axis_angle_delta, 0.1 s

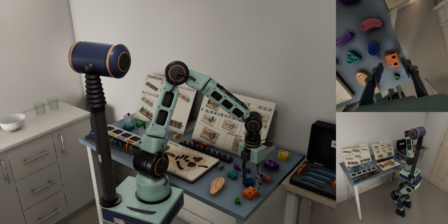R 249 -344 66, 0 0 -100, -44 -90 0, 62. Base. Camera -974 -613 935, 81 42 -40, 44 -90 -5

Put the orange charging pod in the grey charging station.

position: 0.0 0.0 -2.6; rotation: -0.78 -0.56 0.28 0.1
base: 0.0 0.0 0.0
